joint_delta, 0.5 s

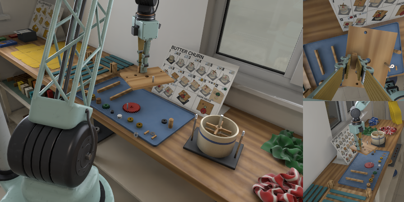R joints -27 32 103 1 43 48, 696 346 214, 1 1 -100, -37 -93 -2, 17. Torso joints 167. Base. Camera -148 -395 716, 67 53 -53, 65 -76 7

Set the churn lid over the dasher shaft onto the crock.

R550467556492483221483 B500500500
